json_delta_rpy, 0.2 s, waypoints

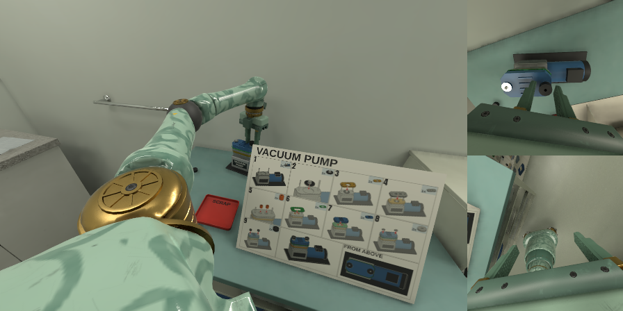R 448 -157 1024, 0 0 -100, 0 -100 0, 110. L 441 646 997, 0 1 -100, 36 -93 0, 36. Base. Head 67 33. Camera 117 82 1352, 33 77 -55, 92 -39 0

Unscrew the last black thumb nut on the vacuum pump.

{"right": {"position": {"x": 0.1, "y": -0.3, "z": -0.3}}, "left": {"position": {"x": 0.3, "y": -0.5, "z": -0.8}, "rotation": {"roll": 0.0, "pitch": -0.1, "yaw": -0.1}, "grip": 0.13}, "base": {"forward": 0.2, "left": -0.1, "turn_left": 0.0}, "head": {"pan": -0.4, "tilt": 0.0}}
